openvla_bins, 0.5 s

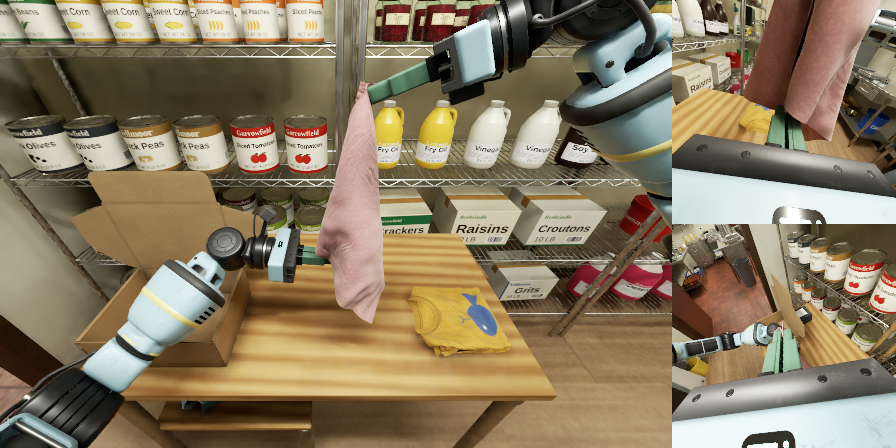R 57 -171 336, -86 16 48, 33 -56 76, 2. L -5 68 528, 99 8 6, 0 59 -81, 2. Base. Head 0 36. Camera 1440, 0 -81 -59

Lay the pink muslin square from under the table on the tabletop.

129 130 130 151 122 102 1 118 128 127 131 121 137 0 128 128 128 128 128
